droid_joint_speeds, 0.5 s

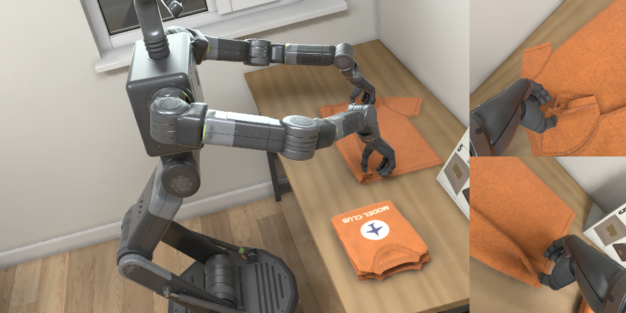R joints 76 12 -102 58 -109 57 -132, 560 -52 33, -34 -4 -94, 93 12 -34, 34, tips 15 22 124, 21 71 125, 4 72 126, -12 72 122, -27 74 109. L joints 57 30 -57 51 50 -66 24, 601 304 32, -31 -3 -95, -94 -12 31, 35, tips 15 -22 124, 21 -72 125, 4 -72 125, -13 -72 121, -27 -74 110. Torso joints 331. Base. Camera 260 -1409 1174, -7 80 -59, 98 -5 -19

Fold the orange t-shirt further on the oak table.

[0.02, 0.14, -0.08, 0.32, -0.28, -0.11, 0.34, 0.64, 0.000, 0.000, 0.000, 0.000, 0.000, 0.000, 0.000, 0.000, 0.000, 0.000, 0.000, 0.000, 0.000, 0.000, 0.000, -0.13, 0.14, 0.01, 0.30, -0.12, 0.13, 0.19, 0.64, 0.000, 0.000, 0.000, 0.000, 0.000, 0.000, 0.000, 0.000, 0.000, 0.000, 0.000, 0.000, 0.000, 0.000, 0.000, 0.000, 0.000, 0.000, 0.000]
